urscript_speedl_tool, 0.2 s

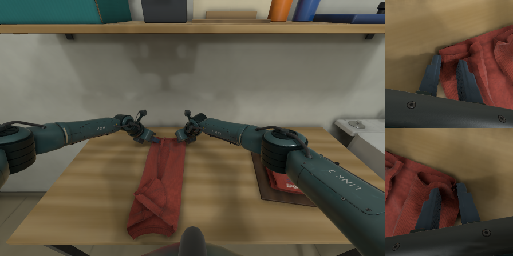R -53 502 548, -37 82 43, 83 9 55, 24. L -191 502 548, 35 83 44, 84 -7 -54, 23. Base. Head 0 38. Camera 1320, 0 61 79, 100 0 0

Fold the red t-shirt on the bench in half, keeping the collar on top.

speedl(in_tool([-0.001, -0.010, 0.004, -0.01, -0.01, -0.02]), a=5) # right
rq_move(210) # right
speedl(in_tool([0.000, 0.007, -0.002, -0.04, -0.01, -0.01]), a=5) # left
rq_move(210) # left
set_base([0.000, 0.000, 0.00])
set_head([0.00, 0.00])
